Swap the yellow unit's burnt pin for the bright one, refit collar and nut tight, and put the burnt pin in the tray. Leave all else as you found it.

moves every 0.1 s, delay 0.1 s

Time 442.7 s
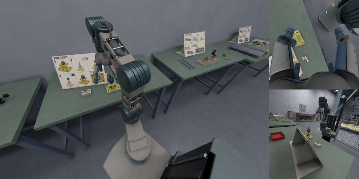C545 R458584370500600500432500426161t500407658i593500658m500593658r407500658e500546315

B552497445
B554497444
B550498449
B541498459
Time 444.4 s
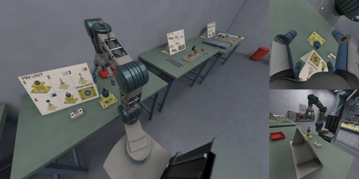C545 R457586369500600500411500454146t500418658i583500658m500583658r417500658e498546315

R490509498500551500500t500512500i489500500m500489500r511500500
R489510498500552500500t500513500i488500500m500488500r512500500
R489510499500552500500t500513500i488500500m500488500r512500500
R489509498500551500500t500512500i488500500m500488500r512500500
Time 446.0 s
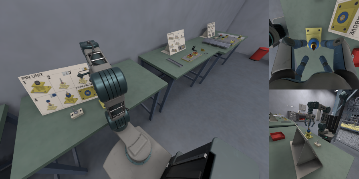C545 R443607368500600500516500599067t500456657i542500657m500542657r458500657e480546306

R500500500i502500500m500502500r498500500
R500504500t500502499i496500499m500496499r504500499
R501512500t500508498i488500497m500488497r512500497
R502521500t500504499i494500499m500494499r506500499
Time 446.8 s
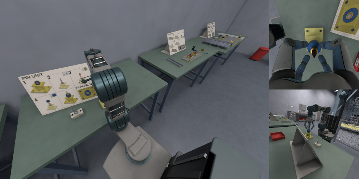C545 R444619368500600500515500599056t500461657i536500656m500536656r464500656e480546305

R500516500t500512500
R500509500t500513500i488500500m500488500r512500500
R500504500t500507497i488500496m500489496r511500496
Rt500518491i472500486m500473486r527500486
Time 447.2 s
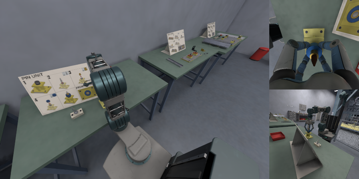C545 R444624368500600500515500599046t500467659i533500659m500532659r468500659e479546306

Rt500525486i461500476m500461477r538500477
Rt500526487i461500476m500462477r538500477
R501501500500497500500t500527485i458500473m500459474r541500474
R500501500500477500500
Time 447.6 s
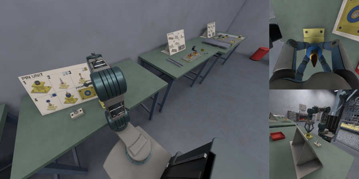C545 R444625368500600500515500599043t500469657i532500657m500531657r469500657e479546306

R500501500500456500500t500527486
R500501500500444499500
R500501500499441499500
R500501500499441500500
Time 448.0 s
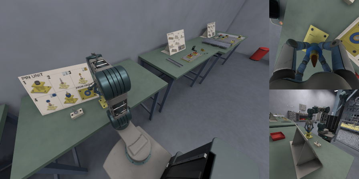C545 R444625368500600501456499590043t500469656i531500657m500531657r469500657e482546308

R500501500499441500500t500521490i467500482m500468482r532500482
R500501500500441500500t500507498i488500496m500488496r512500496
R500501500500445499500t500499500i501500500m500501500r499500500
R501501500500465499500t500497500i503500500m500503500r497500500
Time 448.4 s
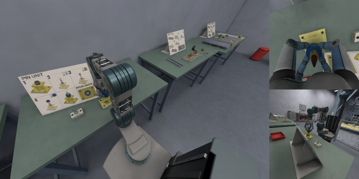C545 R444625368499600500404499528045t500468656i532500657m500532657r469500657e487546311

R501501500499486499500t500495500i505500500m500505500r495500500
Rt500485501i515500500m500515500r484500500
Rt500488501m500516500
Ri509500500m500510500r490500500
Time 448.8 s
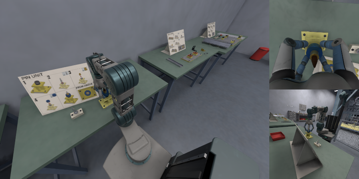C545 R444625368500600500400500507065t500457657i542500658m500541658r459500658e489546313

hold
R492499509t500499500
R479498524m500499500
R488499528
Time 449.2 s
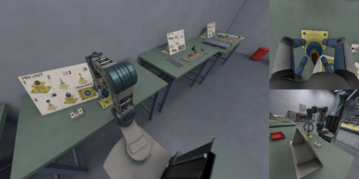C545 R442625370500600500400500507076t500453657i547500658m500548658r452500657e487546314

R519500520
R543499501501500501500
R547500479i485500499
R524500462i481500498
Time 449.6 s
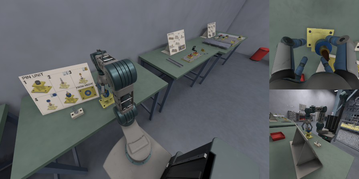C545 R449625374500600499400500507076t500453657i557500658m500547658r452500657e487545318

R494500450i492500499
R474501457i499500500m500483499
R458500483i502500500m500483498
R452501510m500495499
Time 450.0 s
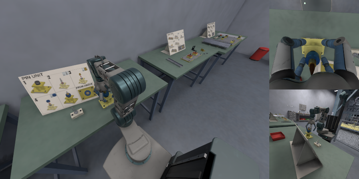C545 R446624360500600501400500509077t500453657i545500657m500549658r442500658e493547306

R462501530i502500500m500500499r516500499
R491500543m500502500r512500499
R516499550r503500500
R533501531t500517499
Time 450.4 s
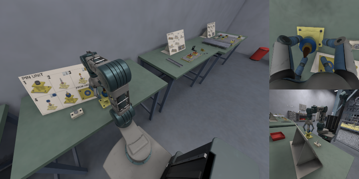C545 R437624372501600499400501508085t500443658i547500657m500547657r454500657e482545317

R547500501r498500500
R547500479t500501500i486500500
R525499461i482500499
R495500452500499499500t500498500i493500499
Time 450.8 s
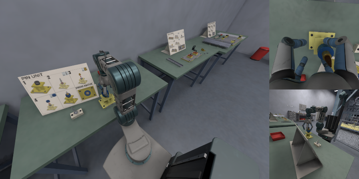C546 R452624371499600501400499508082t500454657i550500658m500555658r453500657e490546313

R473500456i499500500m500484499
R459500484i502500500m500484499
R451501511m500495500
R463501528m500500501r516500499
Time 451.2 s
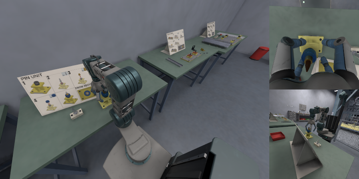C545 R441624360500600500400500508074t500453657i547500657m500546657r440500658e491547306

R491500544m500502500r511500499
R516500548t500509499r503500500
R534501532t500517499
R545499501t500507499r498500500
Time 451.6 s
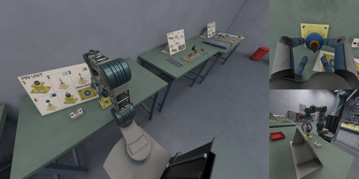C546 R440624375501600499400501507078t500451657i554500658m500547657r454500657e483546319

R548499479t500501500i486500499r499500500
R525500463t500498500i482500499
R495500451i493500499m500498500
R474501456i499500500m500484499
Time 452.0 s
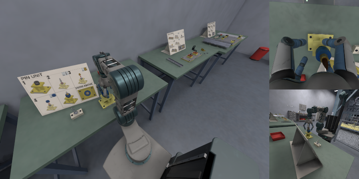C546 R452624366499600501400499508091t500453657i546500657m500563658r453500657e493546309

R458500483i502500500m500483499
R452501510m500495499
R462502530m500499500r516500499
R491500543m500502500r511500499
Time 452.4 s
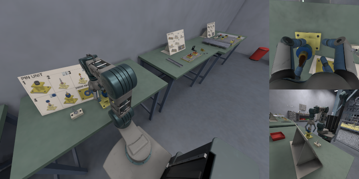C545 R437624362501600500400501508076t500450657i547500657m500545657r448500658e488546310

R516499550t500509500r503500500
R533501531t500517499r499500500
R547500501t500507499
R547500479t500501500i486500499
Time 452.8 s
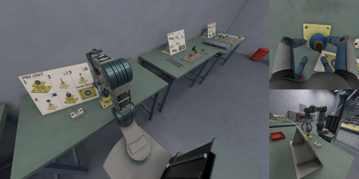C545 R445624376501600499400501507074t500454657i562500658m500547657r453500657e485545320

R525499461t500498500i482500499
R494500452i493500499
R473500455i499500500m500484499
R459500483m500483499
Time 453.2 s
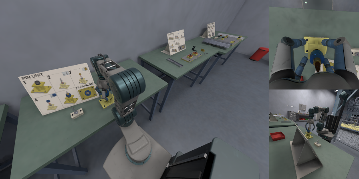C545 R450624362500600501400500508083t500453657i545500657m500554658r452500657e494547306

R451501511m500495499
R463501528i501500500m500499500r516500499
R491500544m500502500r511500499
R515500548t500509500r503500500
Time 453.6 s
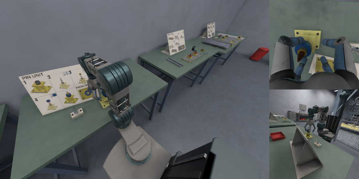C545 R436623367502600499400502508087t500440658i547500657m500546657r452500658e483545314

R534501532t500517499
R546499501
R549499478t500501500i486500500r499500500
R525500463t500498500i482500499
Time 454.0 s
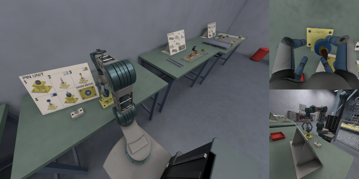C545 R449623374500600500400500508073t500455657i557500658m500547657r453500658e486545317

R494500451i493500499
R473501456i499500500m500483499
R457500482i502500500m500483499
R452501510m500495500
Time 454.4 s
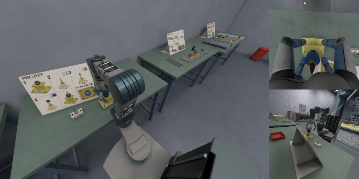C545 R446623360500600501400500509077t500453657i546500657m500549657r442500658e492547305

R462501530m500500501r516500499
R491500543m500502500r511500499
R516500550r503500499
R533501531t500517499r499500500
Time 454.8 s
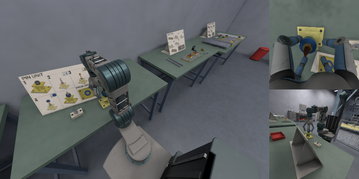C545 R437623372501600499400501508085t500443658i547500657m500547658r454500657e481545316

R547499501t500507499
R547499479t500501500i486500499
R525500461t500498500i482500499
R494500452i493500499e512506464
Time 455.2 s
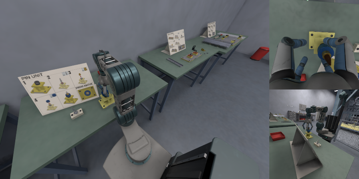C546 R452623371499600501400499508083t500454657i550500657m500556658r453500657e489546312

R473501455i499500500m500484499
R459500483m500483499
R451501511m500495499
R470502520m500499500r516500499
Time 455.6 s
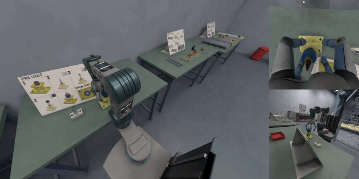C545 R441623360500600501400500508074t500453657i546500657m500546657r440500658e490547305

R511502521i501500500m500502500
R529501517t500501500i496500501m500497501r506500500
R519502508i499500500m500499500r501500500
R505500501t500507498i486500497m500486497r513500497
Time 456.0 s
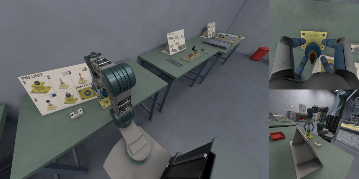C545 R443624367500600500400500507076t500450658i545500658m500545657r455500657e486546311

Rt500505500i498500500m500498500r503500500
R501500501t500505500
Ri500500501m500501501r500500501
R500500500t500512497i483500495m500483495r517500495
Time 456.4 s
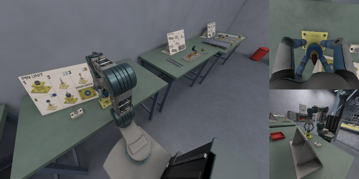C545 R444624368500600500400500507067t500455657i541500657m500541657r459500657e487546311

Rt500504500i496500500m500496500r504500500
Rt500510501i490500501m500490501r510500501
Rt500508502i504500502m500505502r495500502
Rt500511501r496500501
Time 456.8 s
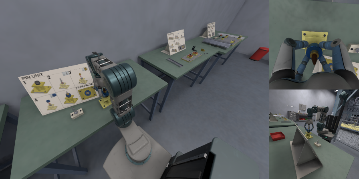C545 R444624368500600500400500507050t500464657i534500658m500533657r467500657e487546311

Rt500503498i490500497m500491497r509500497
Rt500512493i471500488m500471488r528500488
Rt500522487i458500477m500458477r542500477
Rt500525486i458500474m500457474r542500475
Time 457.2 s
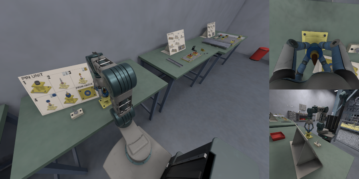C545 R444624368500600500400500507045t500469656i532500657m500533657r469500657e487546311

Rr541500475
Rt500523488
hold
hold
R499500500500477500500
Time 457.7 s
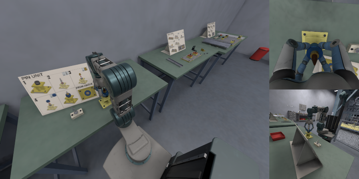C545 R444624368500600500400500507043t500470655i532500657m500533657r469500656e487546311

R499500500500454500500
R500499500500443500500
R500499500500442500500
R500498500500442500500
